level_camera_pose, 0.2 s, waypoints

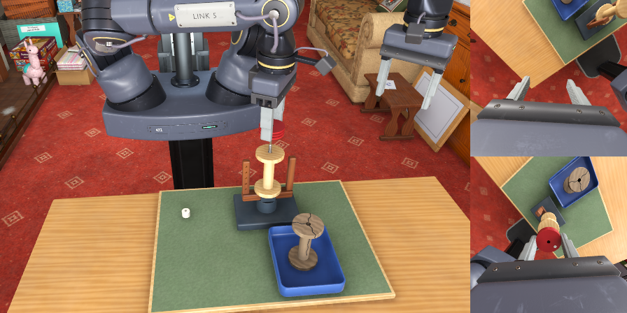R 70 398 630, 0 100 0, -41 0 -91, 47. L 319 348 664, 0 100 0, -80 0 60, 76. Base. Camera 642, 0 60 80, 100 0 0
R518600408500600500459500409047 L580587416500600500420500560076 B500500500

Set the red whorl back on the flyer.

R518601408500600500459500409038
